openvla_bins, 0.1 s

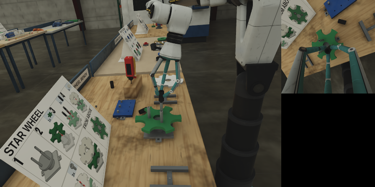R 82 -1 775, -19 92 34, 90 3 44, 17, tips 0 -13 199, 12 8 199, -14 9 199. Base. Camera 515, -9 -89 -45

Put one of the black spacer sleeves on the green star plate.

128 131 129 128 128 128 3 128 128 128 128 128 128 128 128 128 128 128 128
